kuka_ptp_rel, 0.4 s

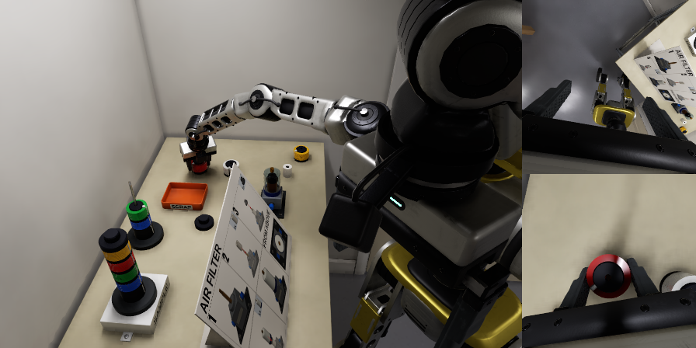R joints 63 77 -122 34 -60 41 54, 228 -804 833, -5 -37 -93, -99 13 1, 55. L joints 159 18 -129 72 -28 105 -141, 382 131 1372, 0 0 -100, 0 -100 0, 110. Torso joints 468. Base. Camera 575 255 1655, -38 -68 -62, -86 51 -3

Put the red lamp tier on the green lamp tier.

R: PTP_REL {A1 17.54, A2 11.43, A3 4.00, A4 18.47, A5 -23.84, A6 4.59, A7 -3.59}
R: GRIP(45.0)
L: PTP_REL {A1 -0.11, A2 -0.12, A3 0.00, A4 -0.18, A5 0.00, A6 0.04, A7 -0.04}
